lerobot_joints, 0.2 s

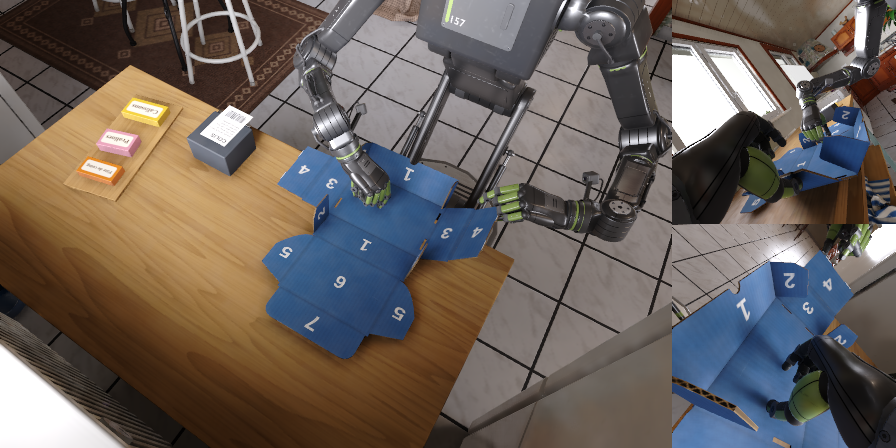R joints 32 27 -42 101 65 -77 -49, 418 -57 18, 10 0 -99, -3 100 -1, 29, tips 15 16 125, 15 78 125, 6 43 74, -10 40 66, -21 40 59. L joints -10 38 9 108 120 -67 -77, 365 202 118, 26 -70 -66, -23 62 -75, 32, tips 15 -14 125, 15 -78 126, 6 -44 75, -10 -40 66, -21 -39 60. Torso joints 404. Base. Camera 981 212 918, -44 -28 -85, -54 84 0
{"right_j1.pos": 32.1, "right_j2.pos": 26.8, "right_j3.pos": -41.8, "right_j4.pos": 100.9, "right_j5.pos": 65.3, "right_j6.pos": -77.5, "right_j7.pos": -48.7, "right_grip.pos": 31, "right_thumb_x.pos": 14.8, "right_thumb_y.pos": 16.3, "right_thumb_z.pos": 124.8, "right_index_x.pos": 14.9, "right_index_y.pos": 77.8, "right_index_z.pos": 125.1, "right_middle_x.pos": 6.4, "right_middle_y.pos": 43.4, "right_middle_z.pos": 74.2, "right_ring_x.pos": -9.7, "right_ring_y.pos": 40.0, "right_ring_z.pos": 66.2, "right_little_x.pos": -21.4, "right_little_y.pos": 39.5, "right_little_z.pos": 59.1, "left_j1.pos": -10.1, "left_j2.pos": 38.0, "left_j3.pos": 9.3, "left_j4.pos": 108.4, "left_j5.pos": 119.9, "left_j6.pos": -66.9, "left_j7.pos": -77.1, "left_grip.pos": 33, "left_thumb_x.pos": 15.4, "left_thumb_y.pos": -14.3, "left_thumb_z.pos": 124.7, "left_index_x.pos": 15.1, "left_index_y.pos": -77.8, "left_index_z.pos": 125.5, "left_middle_x.pos": 6.5, "left_middle_y.pos": -43.8, "left_middle_z.pos": 74.7, "left_ring_x.pos": -9.6, "left_ring_y.pos": -40.4, "left_ring_z.pos": 66.2, "left_little_x.pos": -21.3, "left_little_y.pos": -39.3, "left_little_z.pos": 59.5, "t1.pos": 403.6, "forward.pos": 0.0, "left.pos": 0.0, "turn_left.pos": 0.0}

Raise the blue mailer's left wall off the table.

{"right_j1.pos": 31.1, "right_j2.pos": 26.6, "right_j3.pos": -42.3, "right_j4.pos": 99.2, "right_j5.pos": 65.2, "right_j6.pos": -76.3, "right_j7.pos": -50.5, "right_grip.pos": 36, "right_thumb_x.pos": 13.0, "right_thumb_y.pos": 16.0, "right_thumb_z.pos": 124.4, "right_index_x.pos": 14.9, "right_index_y.pos": 87.2, "right_index_z.pos": 125.5, "right_middle_x.pos": 6.3, "right_middle_y.pos": 43.4, "right_middle_z.pos": 73.6, "right_ring_x.pos": -10.4, "right_ring_y.pos": 39.8, "right_ring_z.pos": 65.6, "right_little_x.pos": -21.2, "right_little_y.pos": 39.6, "right_little_z.pos": 59.0, "left_j1.pos": -3.9, "left_j2.pos": 40.0, "left_j3.pos": 3.3, "left_j4.pos": 113.4, "left_j5.pos": 114.7, "left_j6.pos": -62.3, "left_j7.pos": -67.7, "left_grip.pos": 30, "left_thumb_x.pos": 14.4, "left_thumb_y.pos": -17.3, "left_thumb_z.pos": 123.7, "left_index_x.pos": 14.8, "left_index_y.pos": -77.8, "left_index_z.pos": 125.7, "left_middle_x.pos": 6.5, "left_middle_y.pos": -43.8, "left_middle_z.pos": 74.8, "left_ring_x.pos": -9.6, "left_ring_y.pos": -40.4, "left_ring_z.pos": 66.2, "left_little_x.pos": -21.1, "left_little_y.pos": -39.3, "left_little_z.pos": 59.6, "t1.pos": 403.0, "forward.pos": 0.1, "left.pos": 0.0, "turn_left.pos": 0.0}
